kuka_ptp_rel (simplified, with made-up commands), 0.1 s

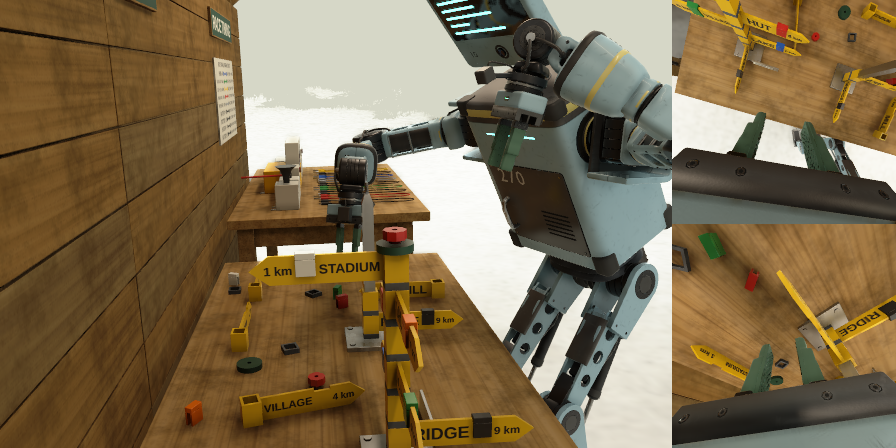R joints 98 54 -84 113 72 -70 18, 500 -212 173, 22 21 -95, -67 74 1, 30. L joints 120 63 -57 121 100 -107 41, 429 296 454, 27 -9 -96, -30 -95 1, 47. Torso joints 411. Base. Camera 1137 1162 610, -39 -89 -23, -91 41 -4

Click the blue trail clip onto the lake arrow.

R: PTP_REL {A1 -0.81, A2 3.56, A3 0.20, A4 0.52, A5 -1.27, A6 0.81, A7 4.05}
R: GRIP(31.3)
